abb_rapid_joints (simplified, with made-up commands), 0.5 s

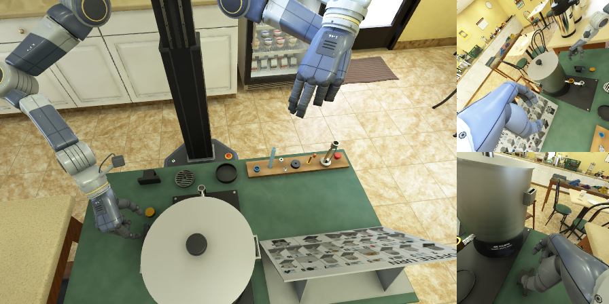R joints 49 64 -103 81 56 -32 52, 574 -129 150, -1 42 -91, 100 3 0, 32, tips 15 14 124, 16 79 125, 6 44 74, -10 40 66, -22 39 60. L joints 60 78 -42 95 84 -101 -7, 476 294 471, 0 0 -100, -83 56 0, 36, tips 15 -21 124, 24 -72 126, 6 -72 125, -10 -40 66, -21 -39 60. Torso joints 649. Base. Camera 830 113 807, -59 4 -81, 10 100 -2
T_ROB_R: MoveAbsJ [49.0,64.3,-102.6,81.2,55.7,-32.1,51.5], v10, fine, tool0;
T_ROB_R: g_MoveTo 32.4;
T_ROB_R: Set_thumb [14.6,14.0,124.3];
T_ROB_R: Set_index [15.5,79.2,125.3];
T_ROB_R: Set_middle [6.4,43.7,74.2];
T_ROB_R: Set_ring [-10.0,40.1,66.0];
T_ROB_R: Set_little [-21.5,39.0,59.7];
T_ROB_L: MoveAbsJ [59.7,77.9,-41.7,94.7,83.5,-101.4,-7.0], v10, fine, tool0;
T_ROB_L: g_MoveTo 35.7;
T_ROB_L: Set_thumb [14.7,-21.3,124.3];
T_ROB_L: Set_index [23.8,-71.9,125.6];
T_ROB_L: Set_middle [6.0,-72.0,125.5];
T_ROB_L: Set_ring [-9.6,-40.2,65.7];
T_ROB_L: Set_little [-21.4,-39.4,59.9];
Set_torso [649.4];
Set_base [0.0,0.0,0.0];

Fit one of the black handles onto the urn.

T_ROB_R: MoveAbsJ [46.6,57.2,-105.7,70.9,54.1,-23.6,47.5], v150, fine, tool0;
T_ROB_R: g_MoveTo 32.2;
T_ROB_R: Set_thumb [14.5,14.3,124.3];
T_ROB_R: Set_index [15.5,79.4,125.4];
T_ROB_R: Set_middle [6.4,43.5,73.4];
T_ROB_R: Set_ring [-10.1,40.1,65.9];
T_ROB_R: Set_little [-21.3,38.9,59.7];
T_ROB_L: Set_thumb [14.8,-21.3,124.3];
T_ROB_L: Set_index [23.7,-71.7,125.6];
T_ROB_L: Set_middle [6.0,-71.7,125.4];
T_ROB_L: Set_ring [-9.7,-40.1,65.6];
T_ROB_L: Set_little [-21.3,-39.5,59.9];
Set_base [0.0,0.1,0.0];
